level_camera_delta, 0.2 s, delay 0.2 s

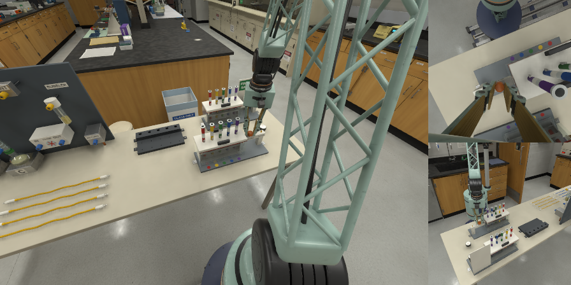R 189 551 631, 0 100 0, -98 0 18, 26. Base. Camera 682, 0 71 70, 100 0 0

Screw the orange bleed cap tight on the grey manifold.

R499500499499576501474 B500500500
